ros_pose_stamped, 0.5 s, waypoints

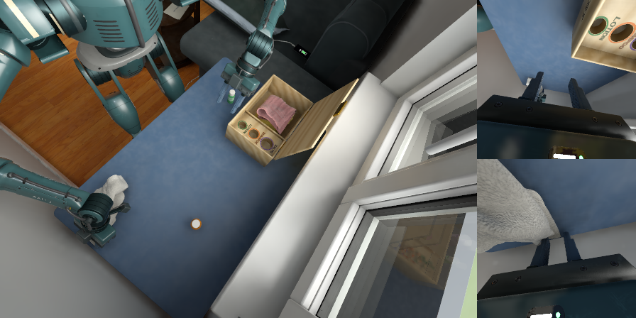R 492 -458 761, 12 -49 -86, 98 21 1, 28. L 420 127 932, 12 -55 -83, 98 21 0, 50. Base. Camera 693 -198 1576, -15 33 -93, 64 75 17
right_pose: {position: {x: 0.4921, y: -0.4582, z: 0.7608}, orientation: {x: 0.607, y: 0.751, z: -0.161, w: 0.206}}
right_gripper: {position: 0.0277}
left_pose: {position: {x: 0.4196, y: 0.1269, z: 0.9316}, orientation: {x: 0.599, y: 0.744, z: -0.184, w: 0.231}}
left_gripper: {position: 0.0498}
base: {forward: 0.0000, left: 0.0000, turn_left: 0.000}

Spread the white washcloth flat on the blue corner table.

right_pose: {position: {x: 0.4918, y: -0.4582, z: 0.7564}, orientation: {x: 0.607, y: 0.751, z: -0.161, w: 0.205}}
right_gripper: {position: 0.0191}
left_pose: {position: {x: 0.4198, y: 0.1266, z: 0.9314}, orientation: {x: 0.599, y: 0.744, z: -0.184, w: 0.231}}
base: {forward: 0.0000, left: 0.0001, turn_left: 0.000}
